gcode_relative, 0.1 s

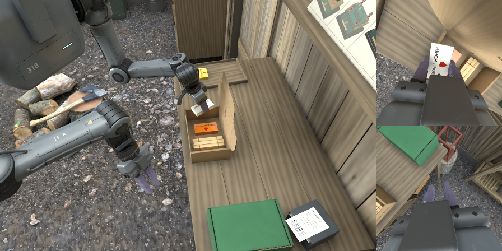R 529 -101 212, 58 -10 -81, -2 -99 11, 26. L 429 358 117, 17 25 -95, 89 -45 3, 49. Base. Camera 883 -363 989, -39 52 -76, 83 55 -5

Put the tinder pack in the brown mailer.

T2 G91 G1 X16.4 Y-17.1 Z-2.6 A-0.4 B0.7 C-4.0 S46.7
